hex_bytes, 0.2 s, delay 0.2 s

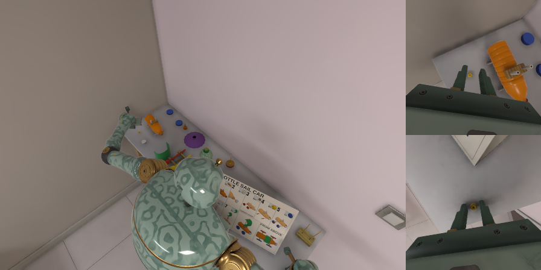R 381 1214 181, -10 99 12, 84 1 55, 28. L -466 1130 1061, -4 80 60, 100 1 5, 28. Base. Camera 1230, 0 76 65, 100 0 0

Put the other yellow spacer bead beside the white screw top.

8038007FB8017F87FFE36800800800800800800BFB800800800
